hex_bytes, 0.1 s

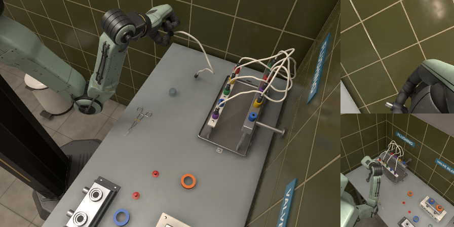R 7 589 705, 54 83 15, 25 -33 91, 0, tips 23 42 127, 25 68 129, 8 54 76, -14 52 67. Base. Camera 1770, 0 83 55, 100 0 0

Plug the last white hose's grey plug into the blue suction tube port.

8337DA83E81F7E9848FFF7F87EF8097F780380C800800800800800800800800800
